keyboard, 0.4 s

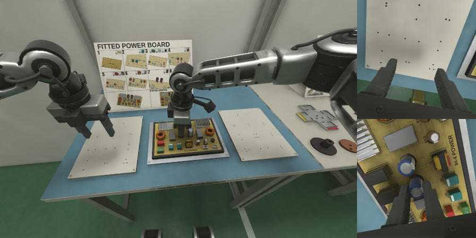R 10 372 305, -1 100 0, -3 0 -100, 20. L -237 304 238, 0 100 0, 100 0 9, 59. Base. Head -2 46. Camera 427, 0 72 70, 100 0 0

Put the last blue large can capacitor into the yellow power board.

R> a1 f4 x20
